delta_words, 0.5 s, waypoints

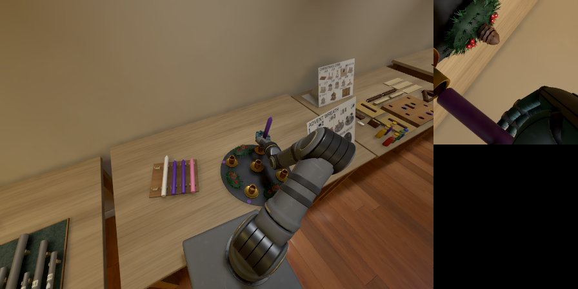R 252 610 617, 47 21 86, -88 1 48, 16, tips 13 25 104, 17 54 105, 3 54 104. Base. Head -22 48. Camera 767, 0 74 67, 100 0 0

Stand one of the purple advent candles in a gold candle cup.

R left 1 down 14 tipnear 2 close 15t502518494i500489497m500493497
